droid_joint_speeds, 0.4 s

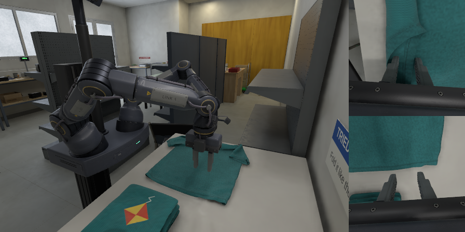R joints 0 56 27 65 -44 74 -56, 592 -101 922, 0 -1 -100, 100 0 0, 39. L joints 34 54 43 93 -65 62 -143, 510 249 819, 0 0 -100, 0 -100 0, 30. Torso joints 503. Base. Camera 770 -631 1302, -44 83 -33, 89 46 -3

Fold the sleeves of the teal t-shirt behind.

[0.00, 0.00, 0.00, 0.00, 0.00, 0.00, 0.00, 0.65, 0.00, 0.01, -0.01, 0.00, -0.01, -0.01, 0.01, 0.73, 0.000, 0.000, 0.000, 0.000]
